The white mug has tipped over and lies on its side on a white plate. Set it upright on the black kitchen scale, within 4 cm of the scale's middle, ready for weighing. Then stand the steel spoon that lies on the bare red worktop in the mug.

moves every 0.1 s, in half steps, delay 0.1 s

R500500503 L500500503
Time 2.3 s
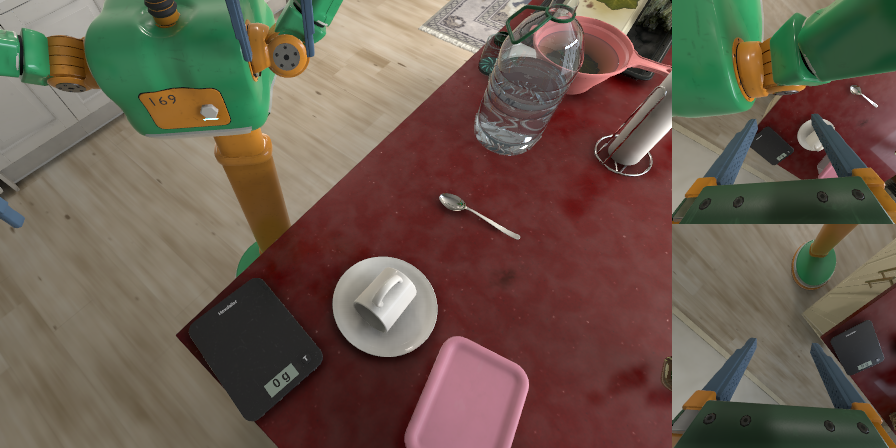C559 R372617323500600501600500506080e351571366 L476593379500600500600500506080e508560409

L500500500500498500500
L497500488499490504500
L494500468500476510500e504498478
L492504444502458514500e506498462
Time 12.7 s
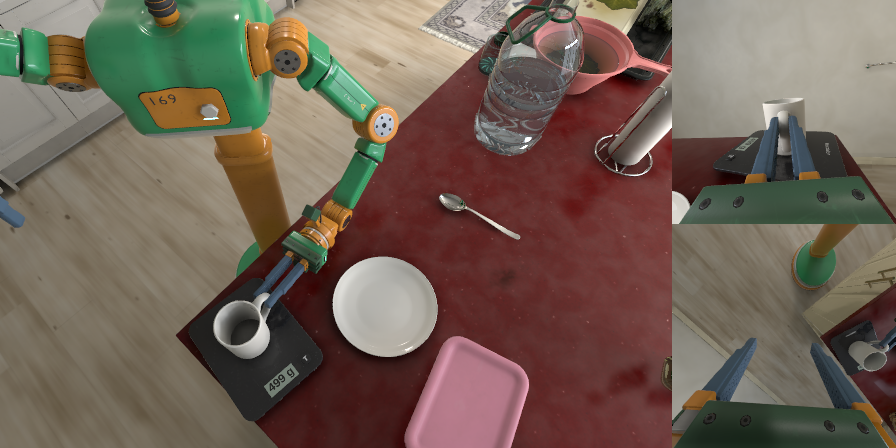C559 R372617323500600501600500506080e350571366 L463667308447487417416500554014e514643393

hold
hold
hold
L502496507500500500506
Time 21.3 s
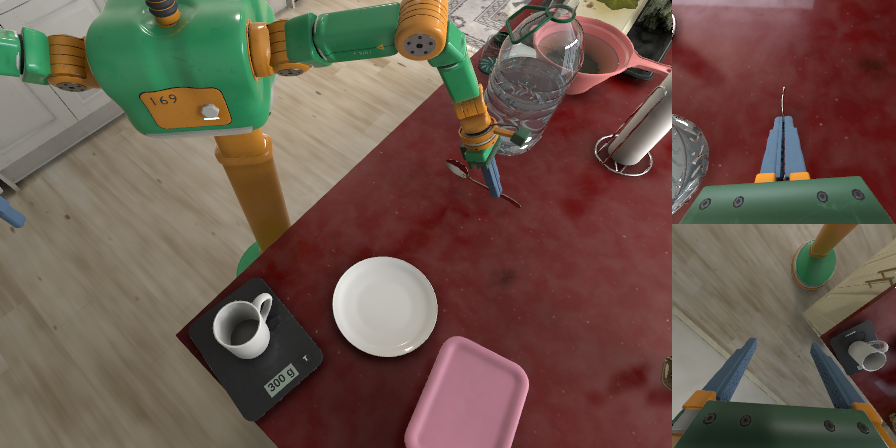C559 R373617323500600501600500506080e350571366 L583679373544586473449499414002e527587385

L477420477487514500500e474452485
L469418469483520500500e470452490
L457418460477524500500
L451420453474526501500
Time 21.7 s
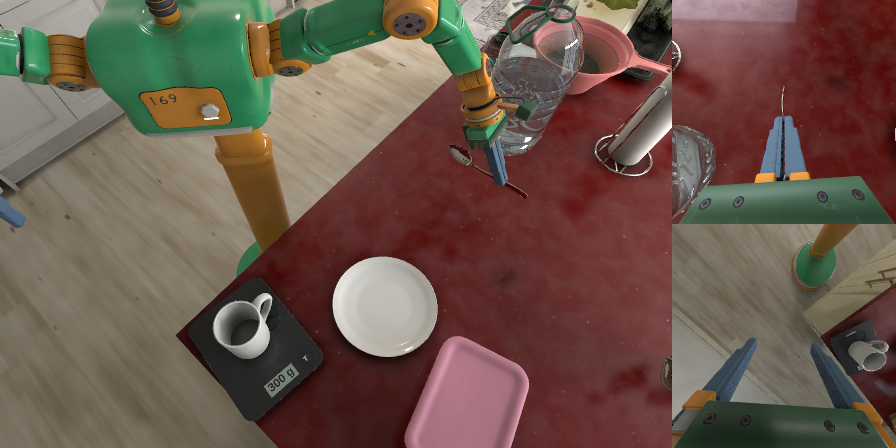C559 R373617323500600501600500506080e350571366 L579662368541582460440492421002e521576382

L441430448474526501500
L432444444474528501500
L424456438474528501500
L419468434473528502500
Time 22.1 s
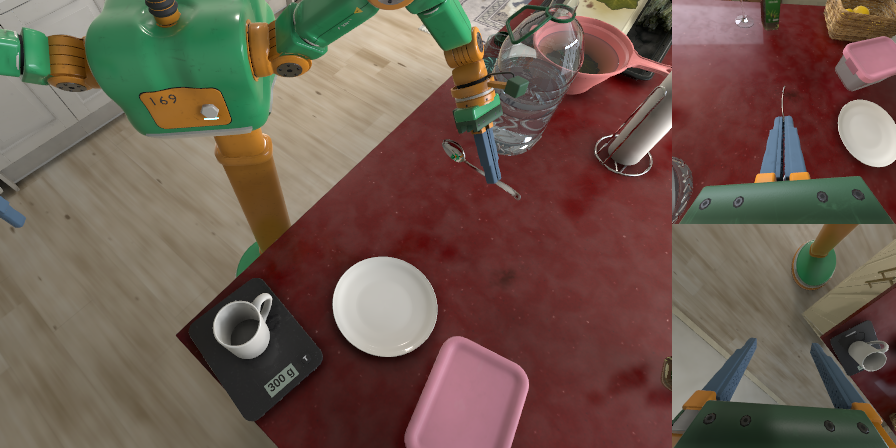C559 R373617323500600501600500506080e350571366 L567647357532573440426480436002e515567385

L410474430473528502500e490484530
L404476428474528501500e495486544
L402476428474530501500e503494550
L398476430474530501500e512506557
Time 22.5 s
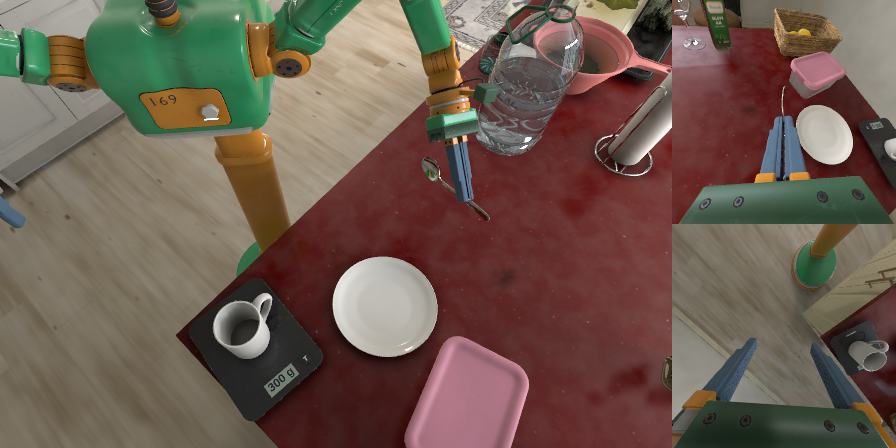C559 R373617323500600501600500506080e350571366 L549641342519561423416470456002e511562391

L398476433474530501500e523520560
L398474433474530501500e532534554
L398474436474528501500e537540533
L397474440474528501500e536540505
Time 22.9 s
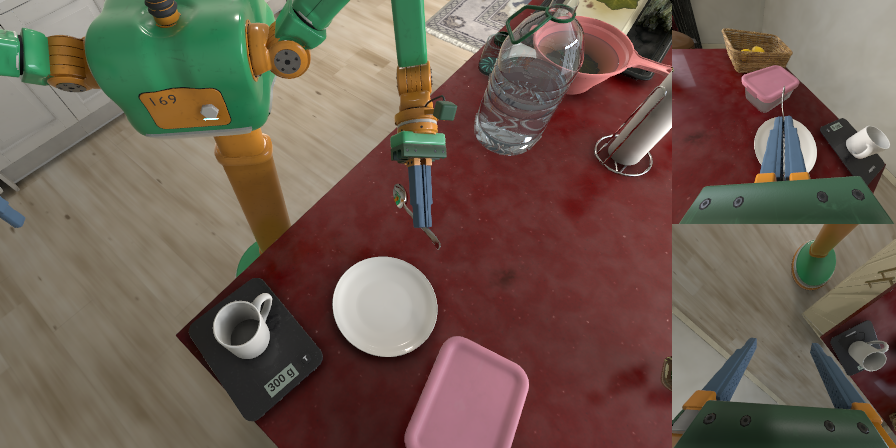C559 R373617323500600501600500506080e350571366 L529636327502546411409465480002e515565403

L399474444474528501500e535542484
L401476445474528501500e535546471
L401476448474528501500e535556467
L400478450474528501500e537568465
